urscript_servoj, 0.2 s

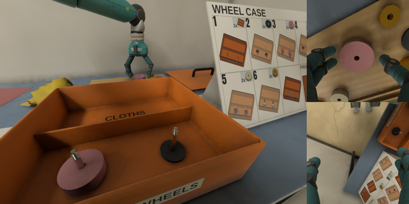R joints 112 52 -48 115 124 -110 8, 293 -83 343, 0 0 -100, 0 100 0, 126, tips 0 -75 146, 12 74 147, -12 74 147. L joints 73 75 -71 64 -84 79 -51, 517 506 34, 0 0 -100, 56 -83 0, 74, tips 0 46 146, 12 -45 146, -12 -44 147. Torso joints 479. Base. Head 45 30. Camera 172 64 198, 61 61 -50, 71 -71 0
servoj([1.9472, 0.9060, -0.8422, 1.9996, 2.1569, -1.9224, 0.1381]) # right
rq_move(0) # right
set_thumb([0.000, -0.075, 0.146]) # right
set_index([0.012, 0.074, 0.147]) # right
set_middle([-0.012, 0.074, 0.147]) # right
servoj([1.2657, 1.3067, -1.2398, 1.1183, -1.4641, 1.3782, -0.8941]) # left
rq_move(106) # left
set_thumb([0.000, 0.046, 0.146]) # left
set_index([0.012, -0.045, 0.146]) # left
set_middle([-0.012, -0.044, 0.147]) # left
set_torso([0.479])
set_base([0.000, 0.000, 0.0000])
set_head([0.7859, 0.5232])

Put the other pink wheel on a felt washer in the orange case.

servoj([1.2562, 1.3009, -1.2409, 1.1150, -1.4667, 1.3665, -0.8940]) # left
rq_move(104) # left
set_thumb([0.000, 0.047, 0.146]) # left
set_index([0.012, -0.046, 0.146]) # left
set_middle([-0.012, -0.045, 0.147]) # left
